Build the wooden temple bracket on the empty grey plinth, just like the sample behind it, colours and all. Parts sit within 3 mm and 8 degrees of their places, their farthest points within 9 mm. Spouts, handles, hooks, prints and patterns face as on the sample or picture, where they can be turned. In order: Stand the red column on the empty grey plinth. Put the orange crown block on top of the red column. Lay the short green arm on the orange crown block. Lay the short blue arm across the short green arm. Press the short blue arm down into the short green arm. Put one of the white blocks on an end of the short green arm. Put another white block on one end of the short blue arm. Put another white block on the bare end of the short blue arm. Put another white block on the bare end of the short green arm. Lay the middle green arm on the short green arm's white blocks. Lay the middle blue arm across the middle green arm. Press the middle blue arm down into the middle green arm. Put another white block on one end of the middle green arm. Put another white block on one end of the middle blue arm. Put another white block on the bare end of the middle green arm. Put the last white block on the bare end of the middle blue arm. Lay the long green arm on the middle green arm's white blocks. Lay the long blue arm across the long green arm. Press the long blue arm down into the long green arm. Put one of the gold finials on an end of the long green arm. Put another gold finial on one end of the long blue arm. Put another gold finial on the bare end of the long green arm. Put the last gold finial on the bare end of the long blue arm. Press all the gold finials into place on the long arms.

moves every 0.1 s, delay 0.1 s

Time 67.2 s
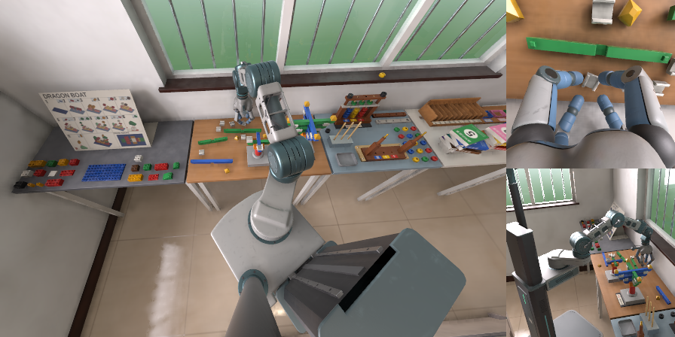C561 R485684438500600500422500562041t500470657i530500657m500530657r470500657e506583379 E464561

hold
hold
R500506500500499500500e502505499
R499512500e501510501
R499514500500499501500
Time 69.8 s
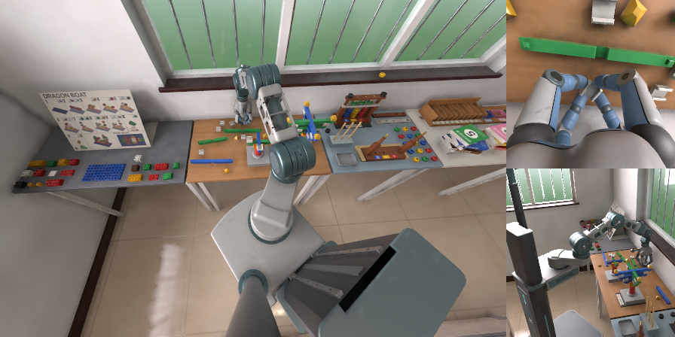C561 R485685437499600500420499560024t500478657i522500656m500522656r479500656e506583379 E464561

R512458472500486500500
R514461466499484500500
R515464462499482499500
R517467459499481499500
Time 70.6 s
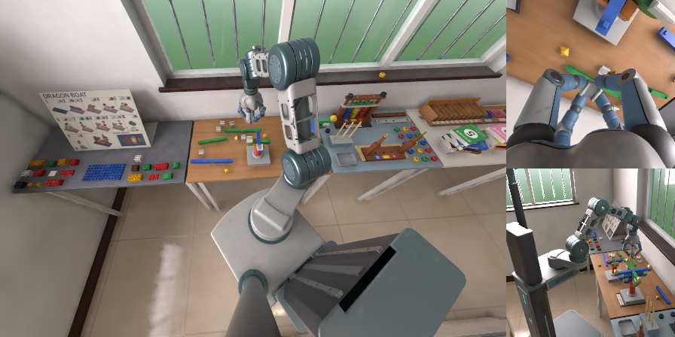C561 R497654406499600501401499516024t500478657i522500656m500522656r479500656e525553346 E464561

R516487460499491500500
R513494468499495499500
R509502479
R504507489
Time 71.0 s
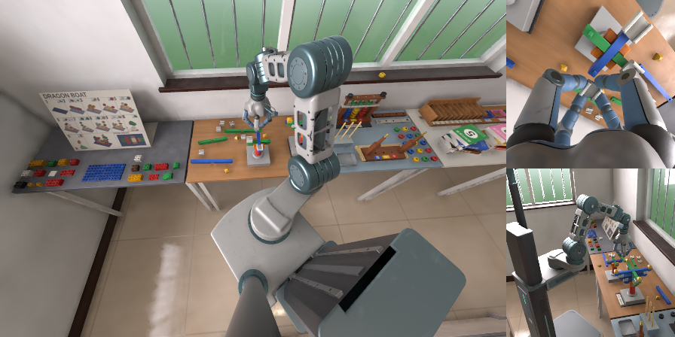C561 R503649391500600501400500504024t500478657i522500656m500522656r479500656e531548334 E464561

R501509496
R500506499499500500500
R500503500
hold
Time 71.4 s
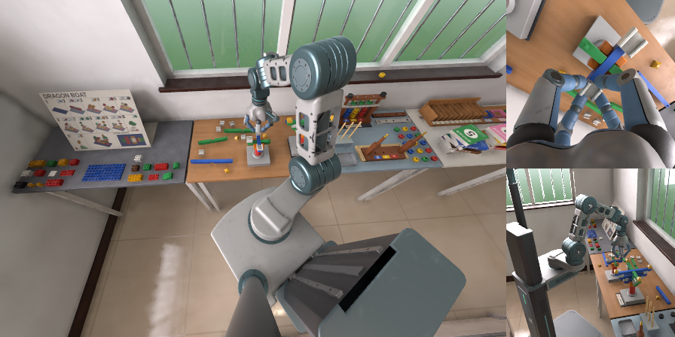C561 R504652389500600500400500504024t500478657i522500656m500522656r479500656e531548335 E464561

hold
hold
R500503500500505500500
R500507500500510500500
R500506500500508500500
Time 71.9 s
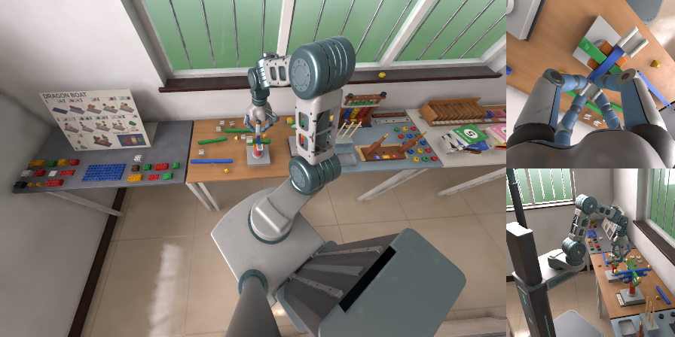C561 R504653389500600500400500509024t500478657i522500656m500522656r479500656e531548335 E464561

R499503500
R500501500500501500500
R500502500
hold
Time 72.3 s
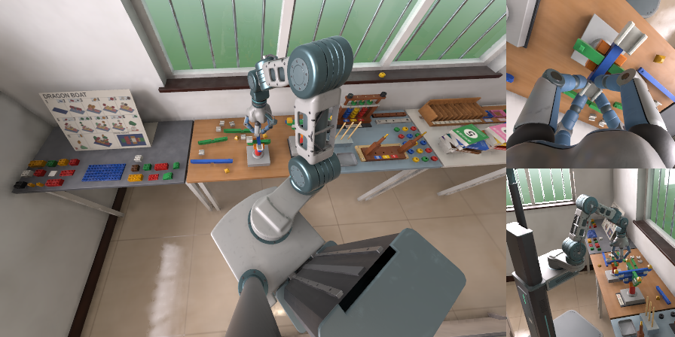C561 R504655389500600500401500514024t500478657i522500656m500522656r479500656e530549336 E464561

hold
hold
R500499500t500503499i495500498m500495498r505500498
Rt500501500i500500499m500499500r501500500
R500498500t500498500i502500500m500502500r498500500
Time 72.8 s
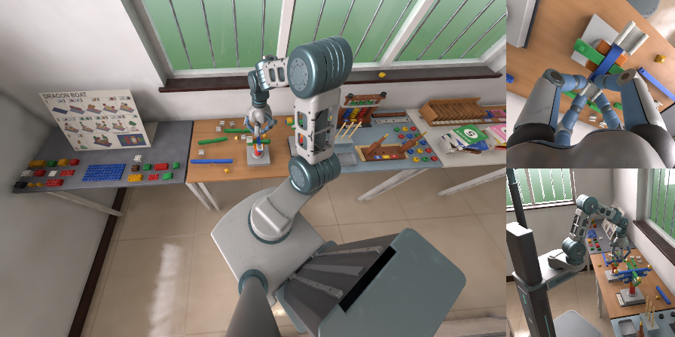C561 R504655389500600500401500514025t500478657i522500657m500522656r478500657e530549336 E464561

R500497500t500496500i504500500m500504500r496500500
R499490500t500493500i506500500m500506500r494500500
R497483501m500506500r494500500
R491482506500499500500i504500501m500504501
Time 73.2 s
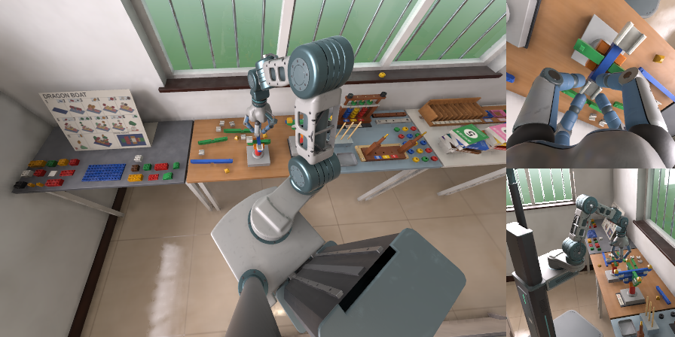C561 R504652389500600500401500514035t500473657i527500657m500527657r474500657e531548334 E464561

R482486511500497500500
R470493519500494500500r498500501
R462500524500492500500
R457507527500489500500t500499500
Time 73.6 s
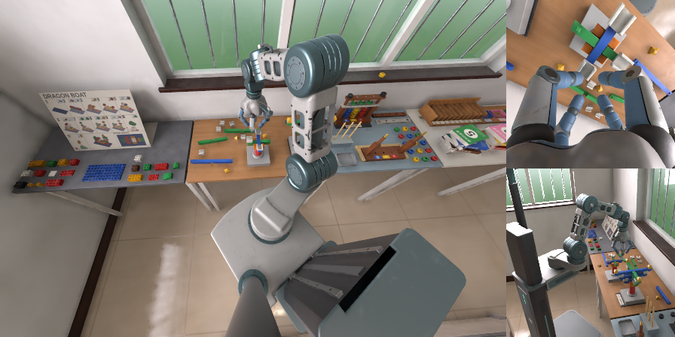C561 R495647395500600500400500508040t500470657i530500657m500530657r470500657e524550341 E464561

R456512527500488500500
R457515526501487500500
R458518526501486500500e468523528
R459520526501486500500
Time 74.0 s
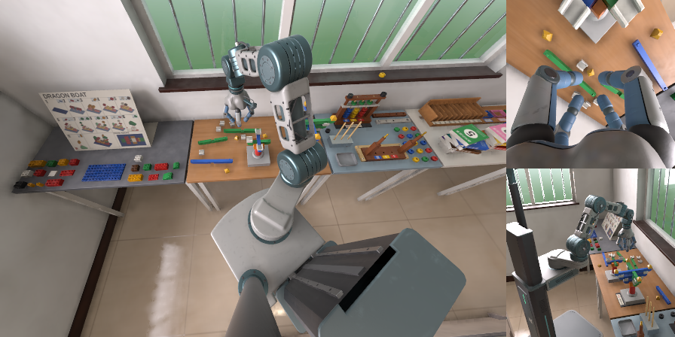C561 R477652406500600499400500490041t500470657i530500658m500530658r469500658e510558354 E464561

R461523526501487500500
R461526525501487501500
R462528523501488501500
R465531522501489500500
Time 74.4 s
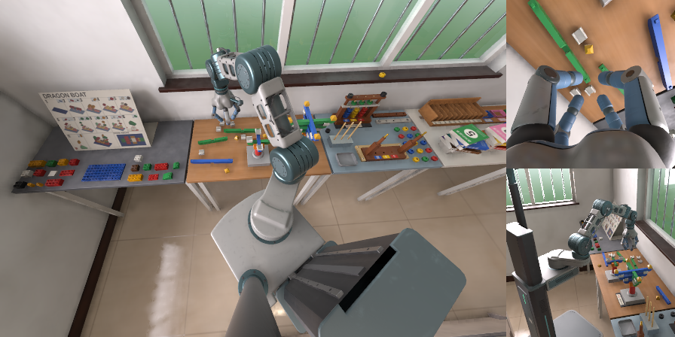C561 R460662417500600499404500471041t500469657i530500658m500530658r469500658e496569365 E464561

R468534520501490500500
R475535516501493501500
R484532511
R492525506
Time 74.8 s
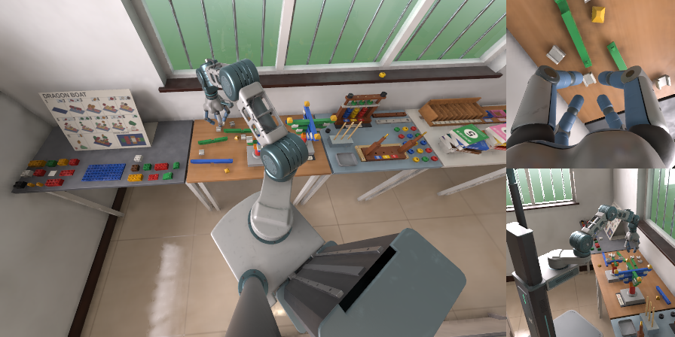C561 R448676425500600499409500459041t500469657i530500658m500530658r469500658e485582372 E464561

R497519503
R500512501501500500500
R501508500
R499504500
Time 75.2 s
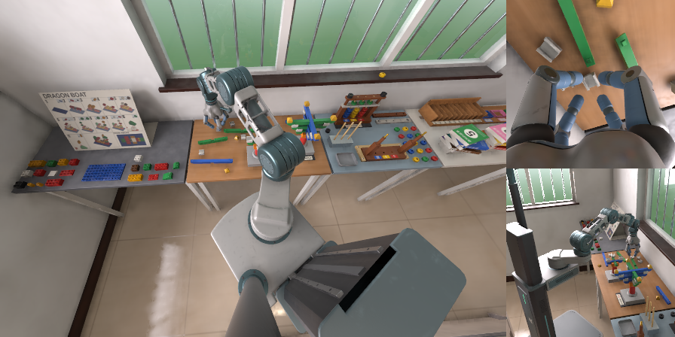C561 R446683426500600500409500459041t500469657i530500658m500530658r469500658e483585374 E464561

hold
R500500500
hold
R500501500
R500506500
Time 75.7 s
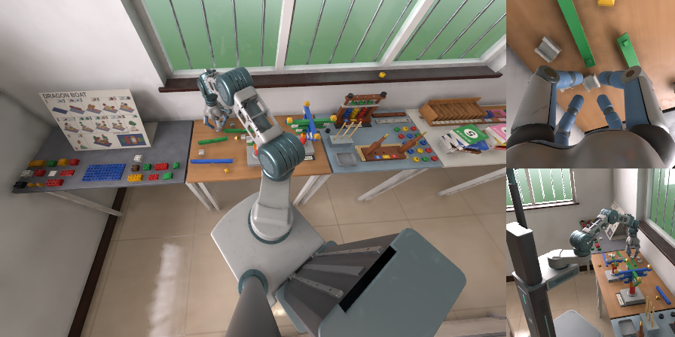C561 R446684426500600500409500459041t500469657i530500658m500530658r469500658e483585374 E464561

R500512500
R500514500e500511502
R500513500
R500510500
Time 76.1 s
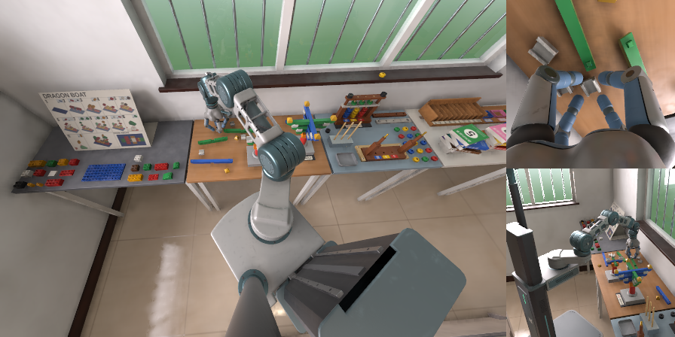C561 R446690426500600500409500459041t500469657i530500658m500530658r469500658e483589375 E464561

R500507500
R500504500
hold
Rm500501500
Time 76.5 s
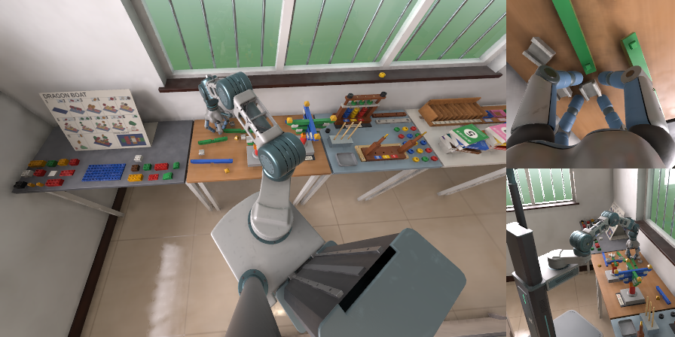C561 R446691426500600500409500459041t500469657i530500657m500530657r469500658e483590375 E464561

hold
Rt500504501i495500500m500495500r506500500
hold
Rt500505500i495500500m500495500
Rt500506500i495500500m500495500r505500500
R499502499500499500500t500503499i497500499m500497499r504500499
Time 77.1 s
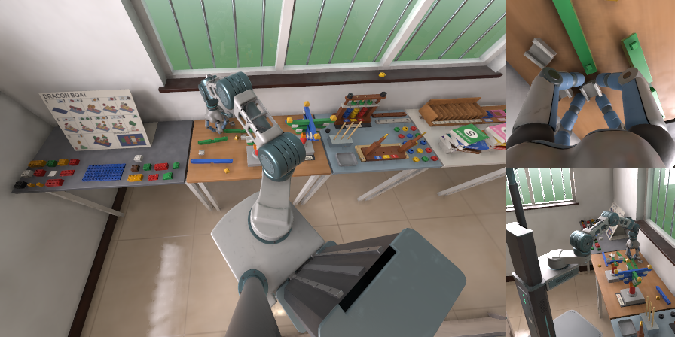C561 R446691426500600500409500459032t500474658i526500657m500525658r475500658e483590375 E464561

Rt500506498i492500497m500492497r509500497
Rt500508496i487500494m500487494r513500494
Ri488500495
R501499500
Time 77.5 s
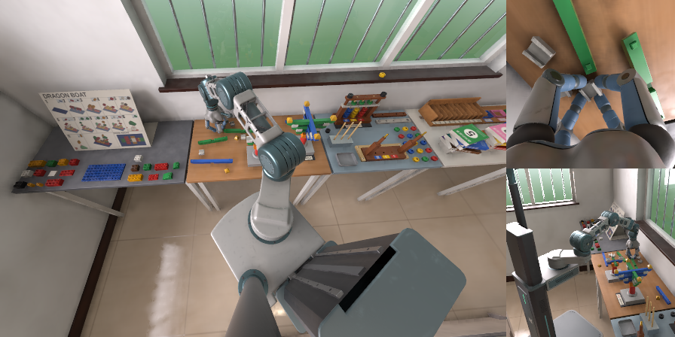C561 R446691426500600500409500459024t500478656i522500656m500521656r479500657e483590375 E464561

R501489500
R501477499
R505463496500501500500
R510454493500502500500
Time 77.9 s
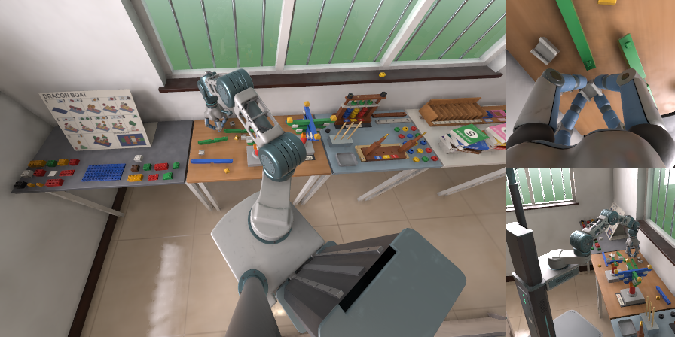C561 R447683425500600501409500459024t500478656i522500656m500521656r479500657e485584373 E464561

R518451489500503500500
R524453485499504500500
R530458480499505500500
R534462477499505500500
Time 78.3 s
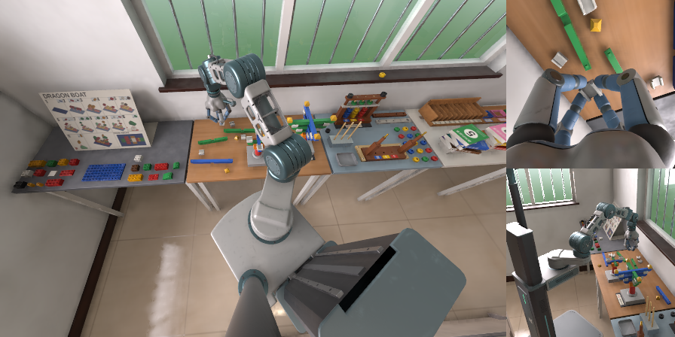C561 R456663419500600501407500464024t500478656i522500656m500521656r479500657e495569365 E464561

R538467475499505499500e535472473
R540472473499505499500e536475472
R541477471499505500500e536476471
R542479471499505500500e536477469
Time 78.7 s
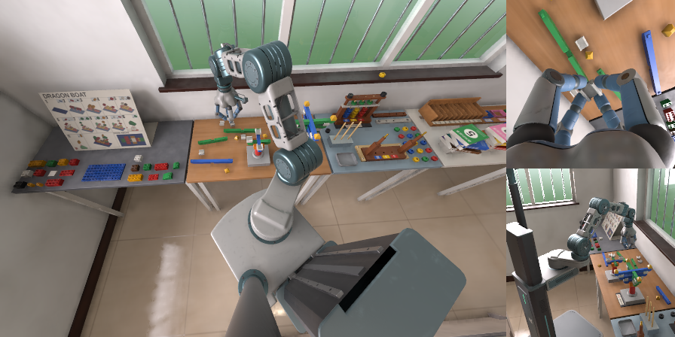C561 R470652410500600501404500470024t500478656i522500656m500521656r479500657e506560356 E464561

R544483470499505500500e536480469
R546486470499505499500e535482468
R547490469499504499500e534485467
R546494469499504500500
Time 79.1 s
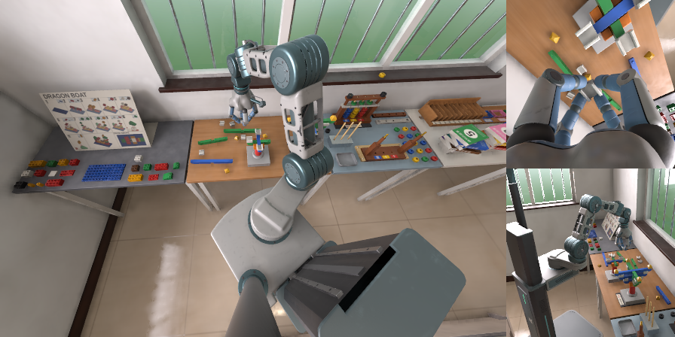C561 R492645395500600501402500478024t500478656i522500656m500521656r479500657e525549338 E464561

R546497469499504500500
R545501470499503500500
R540507474499502499500
R533512478
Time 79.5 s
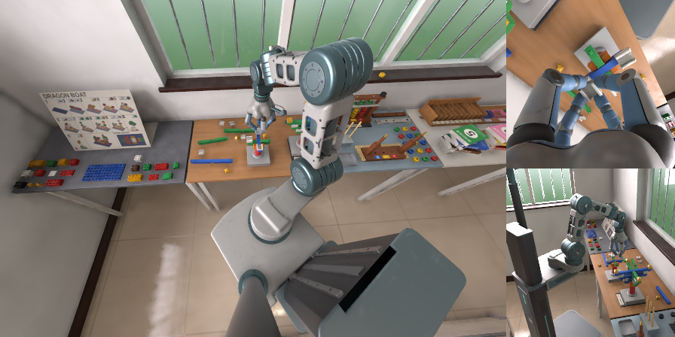C561 R510645383500600501402500482024t500478656i522500656m500521656r479500657e537545325 E464561

R522514486
R512514492500500500500
R504512497
R501509499
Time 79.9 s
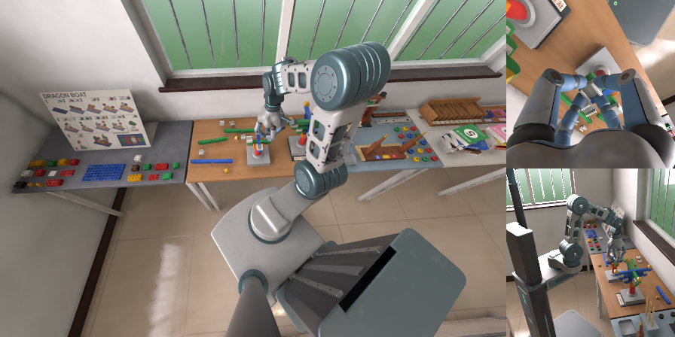C561 R516651378500600501402500483024t500478656i522500656m500521656r479500657e540545323 E464561

hold
hold
hold
R499505500500496501500
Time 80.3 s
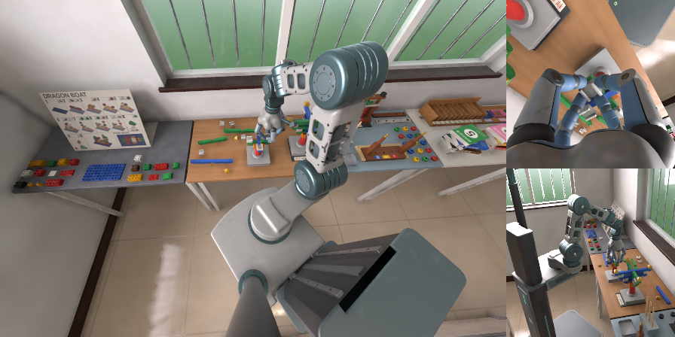C561 R517652378500600500402500483024t500478656i522500656m500521656r479500657e539545324 E464561

R499509500500493501500
R500507500500495500500
R500503500500498500500
R500502500
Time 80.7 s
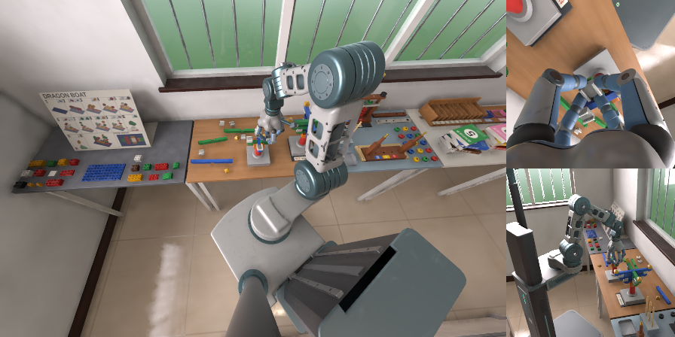C561 R516655378499600500403499476024t500478656i522500656m500521656r479500657e539546325 E464561

R500502500
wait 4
Rt500503499i494500498m500495498r506500498
R500499500t500501500i501500500m500499500r501500500
R500498500t500498500i502500500m500502500r498500500
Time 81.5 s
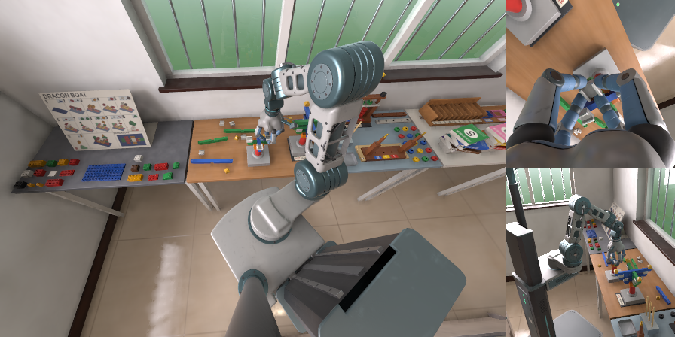C561 R516655378499600500403499476025t500478657i522500657m500522657r478500657e539546325 E464561

R499496500t500496500i504500500m500504500r496500500
R499488500t500494500i506500500m500506500r493500500
R497480501t500494500m500506500r493500500
R490475503500498500500
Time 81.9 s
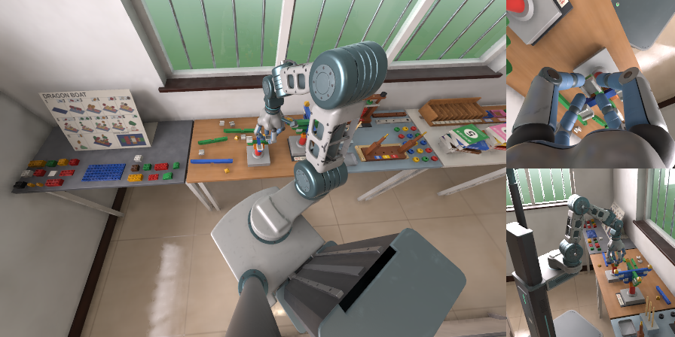C561 R516650379499600500403499476036t500472657i528500657m500527657r472500657e540545323 E464561

R479476507500496500500
R466482512500493500500t500499501i501500501m500502501
R455490515500490500500
R450498517500487500500
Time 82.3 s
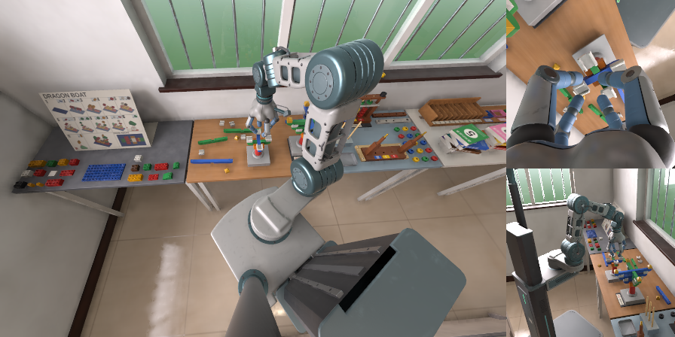C561 R503642383499600501406499467042t500469657i530500658m500530657r470500657e534545326 E464561

R449503517500486500500
R449508517500486500500
R449512516500485500500e467514528
R450516516500484500500
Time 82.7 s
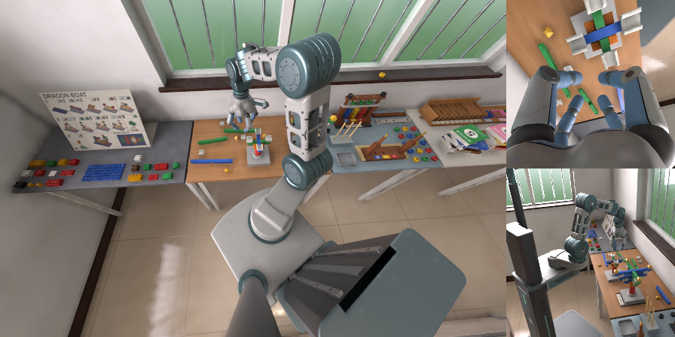C561 R481645390500600500415500447042t500469658i530500658m500531658r470500657e521549338 E464561

R453518516501485500500
R453522517501485500500
R453525515501485500500
R456528514501486501500
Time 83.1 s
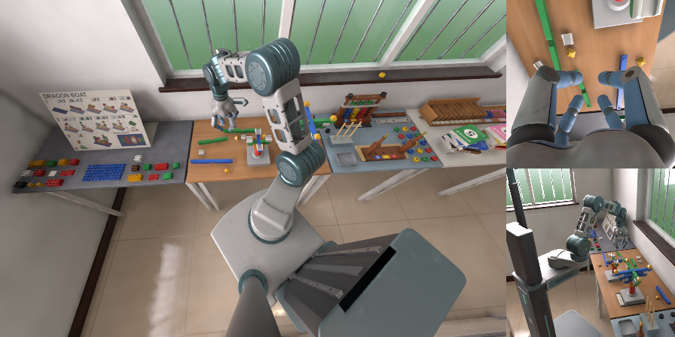C561 R461654397500600500429500430042t500469658i530500658m500531658r470500657e504557349 E464561

R459531514501486501500
R463536513501487500500
R467539511501490500500
R475539509501494501500
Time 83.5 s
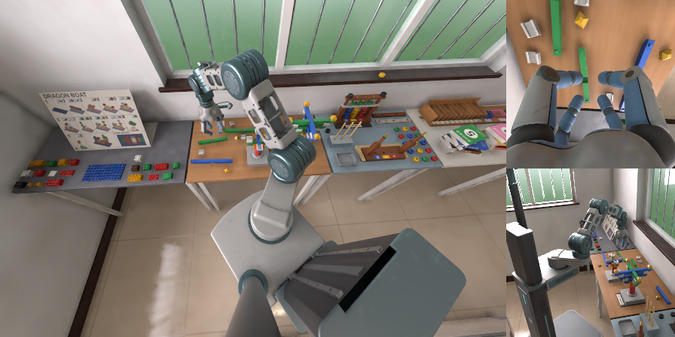C561 R445669402501600500443500418042t500469658i530500658m500531658r470500657e489568358 E464561

R484536506500497501500
R493529504
R498521502e496514505
R501514501
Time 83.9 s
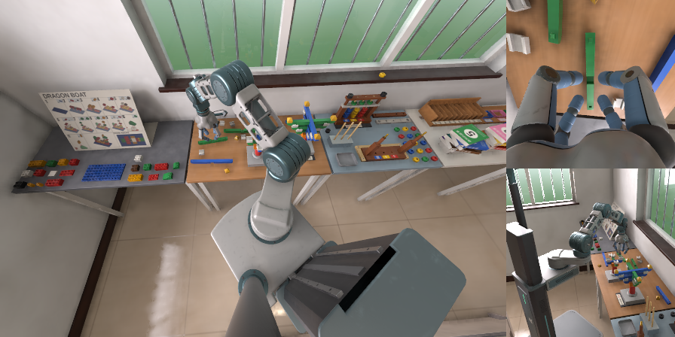C561 R440682404500600499445500416042t500469658i530500658m500531658r470500657e483576363 E464561

R501508500
R500504500501500500500
hold
R500500500
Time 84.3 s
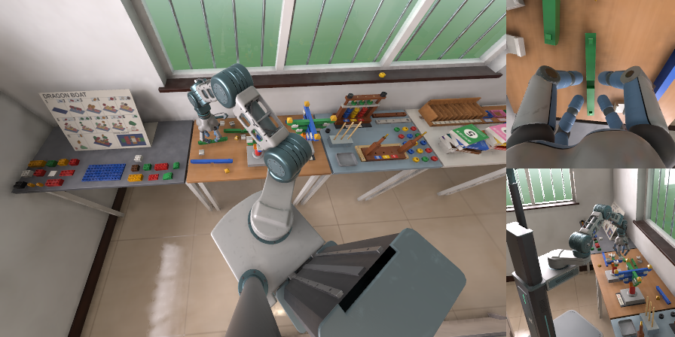C561 R440684404500600500445500416042t500469658i530500658m500531658r470500657e483577363 E464561

hold
R499501500
R499507500
R498513500
R499514500
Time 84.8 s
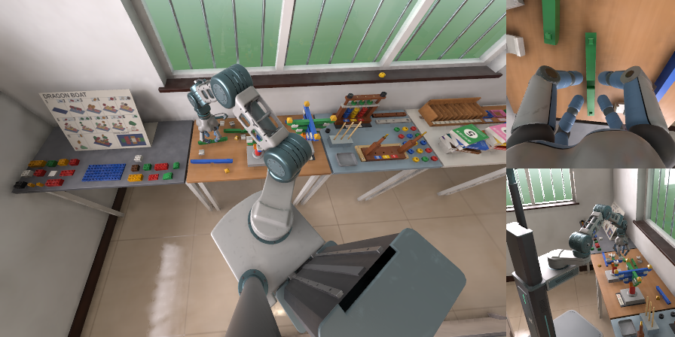C561 R440686404500600500445500416042t500469658i530500658m500531658r470500657e482579363 E464561

R500511500
R500506500
hold
hold
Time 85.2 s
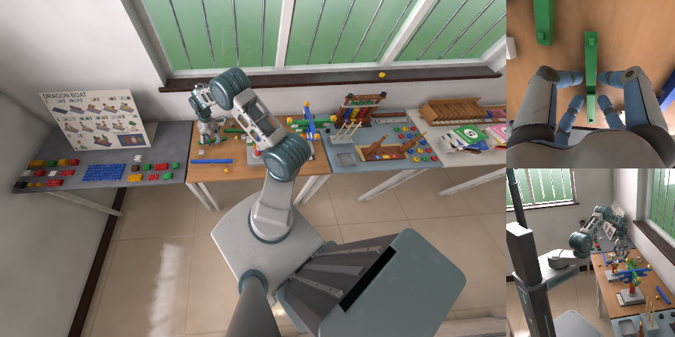C561 R440690404500600500445500416042t500469658i530500658m500531658r470500657e481581364 E464561

hold
Rt500506500i494500500m500493500r505500501
Rt500511500m500489500r511500501
Rt500506500i494500500m500494500r510500500
Rt500506500i494500500m500494500r506500500
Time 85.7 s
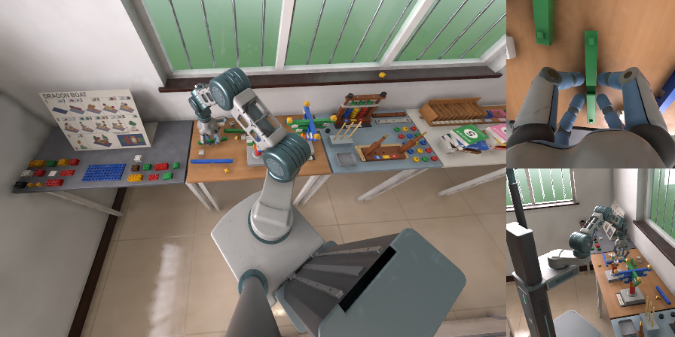C561 R440690404500600500445500416028t500477658i525500658m500524658r476500658e481581364 E464561

Rt500503499i495500498m500495498r504500498
Rt500508496i489500494m500488494r511500494
R500498500t500511494i483500491m500482491r518500491
R501489500t500509495i486500493m500485492r515500492
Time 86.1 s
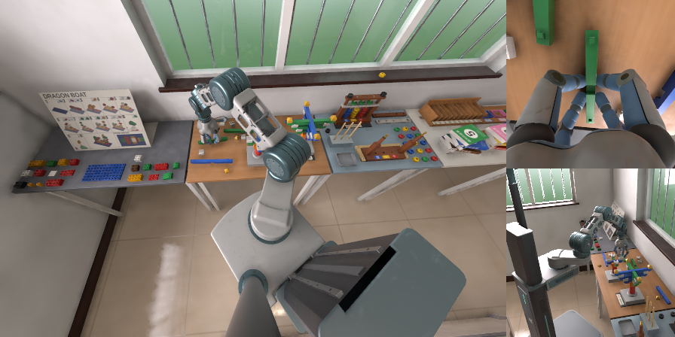C561 R440690404500600500445500416023t500479657i523500657m500522657r479500657e481580364 E464561

R501477499t500510495i485500493m500484492r516500492
R504464498t500511495i483500492m500482491r518500491
R508454496499501500500t500512494i481500490m500480489r519500490
R516451494499502500500r520500490
